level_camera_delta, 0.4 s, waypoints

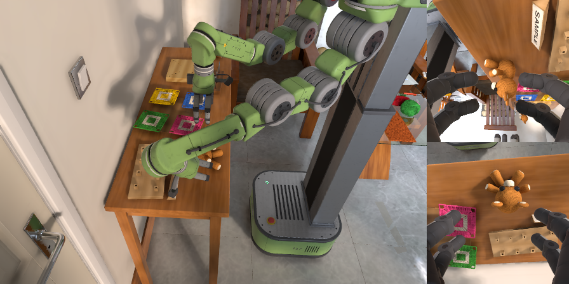R -21 636 810, 0 100 0, -9 0 -100, 90, tips 19 -53 147, 18 53 147, -18 53 147, -18 -53 146. L -53 702 606, 21 79 57, -95 2 32, 43, tips 18 30 131, 18 -29 130, -18 -30 130, -18 30 130. Base. Camera 1643, 1 70 72, 100 -2 0

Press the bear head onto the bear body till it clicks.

done
